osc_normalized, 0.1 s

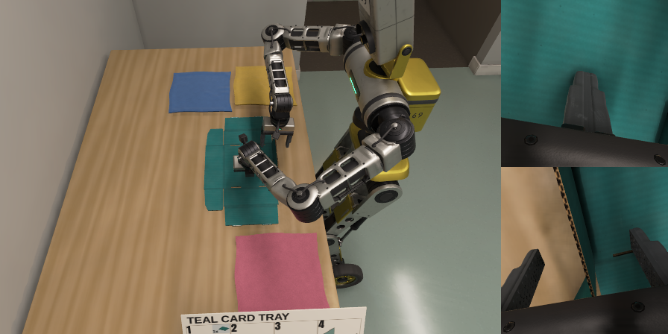R 325 -73 57, 7 0 -100, 100 -3 7, 86. L 430 23 17, -1 -35 -94, -100 3 0, 0. Base. Camera 484 865 1128, -4 -61 -79, -100 7 0

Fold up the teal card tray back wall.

[0.000, 0.000, 0.000, 0.000, 0.000, 0.000, -0.64, 0.000, 0.000, 0.000, 0.000, 0.000, 0.000, 1.00, 0.000, 0.000, 0.000]
